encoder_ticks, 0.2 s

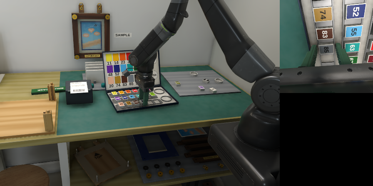R joints -42 54 86 0 40 -54, 484 296 825, 0 0 -100, 99 11 0, 43. Torso joints 487. Base. Camera -512 598 1382, 86 -25 -45, -25 -97 5
1568,2666,3027,2047,2498,1430,43,487,0,0,2048

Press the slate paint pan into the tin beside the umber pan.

1569,2667,3027,2046,2497,1430,48,487,0,0,2048
